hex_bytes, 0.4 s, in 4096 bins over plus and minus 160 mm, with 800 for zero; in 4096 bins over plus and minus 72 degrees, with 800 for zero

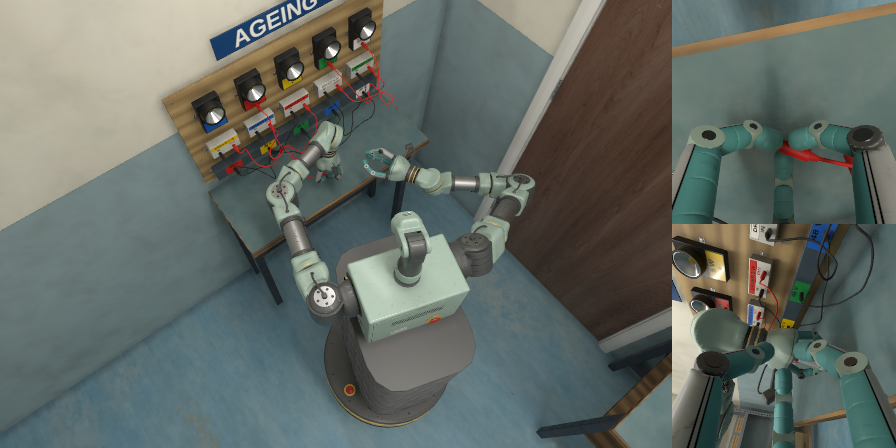R 67 1349 940, -89 0 45, -12 97 -23, 22, tips 0 -19 147, 17 9 147, -16 9 147. L -88 1470 940, -10 99 -5, -56 -10 -82, 10, tips 0 13 132, 10 -4 131, -12 -8 132. Base. Camera 2298, -3 89 45, 100 3 0

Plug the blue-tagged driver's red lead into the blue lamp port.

7FB800803800800800D6C80080080080080080080080080092B9FC51C863801BD2FFF8008008008007F28048048047F1800800800
